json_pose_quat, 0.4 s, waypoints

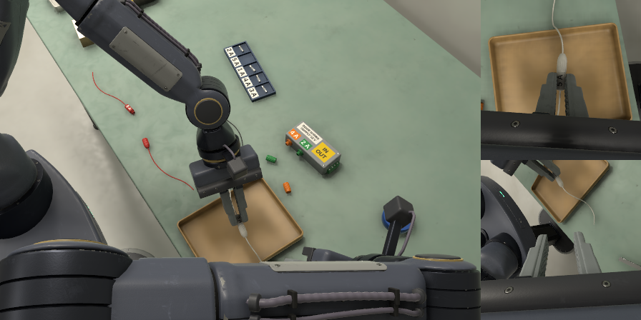R 417 -301 1079, -21 54 -81, 67 -53 -52, 30. L 411 -125 918, -9 -51 -85, -98 18 0, 9. Camera 275 -428 1691, 22 45 -87, 86 -50 -4
{"right": {"position": [0.417, -0.301, 1.079], "rotation": [0.305, -0.874, -0.377, -0.014], "gripper": 0.030}, "left": {"position": [0.411, -0.125, 0.918], "rotation": [0.208, 0.618, -0.738, 0.173], "gripper": 0.009}}

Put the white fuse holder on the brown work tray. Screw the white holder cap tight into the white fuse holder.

{"left": {"position": [0.411, -0.124, 0.882], "rotation": [0.209, 0.618, -0.737, 0.174], "gripper": 0.000}}
